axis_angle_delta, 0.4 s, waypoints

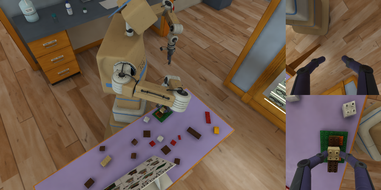R 268 -141 782, 0 0 -100, -79 62 0, 25, tips 0 -20 145, 0 21 146. L 280 344 807, 0 0 -100, -13 99 0, 43, tips 0 31 146, 0 -29 147. Base. Camera 196 -833 1861, -7 59 -80, 99 14 2

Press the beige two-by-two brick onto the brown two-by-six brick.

right position: 0.4 0.3 -0.2; rotation: 0.11 -0.43 0.90 0.1; gripper: 1.1; thumb: 0.0 2.8 -1.4; index: 0.0 -4.1 -2.4
left position: 0.0 0.0 0.0; rotation: 0.10 0.01 -1.00 0.8; gripper: 4.4; thumb: 0.0 0.0 0.0; index: 0.0 0.0 0.0
base: 0.0 0.0 0.1
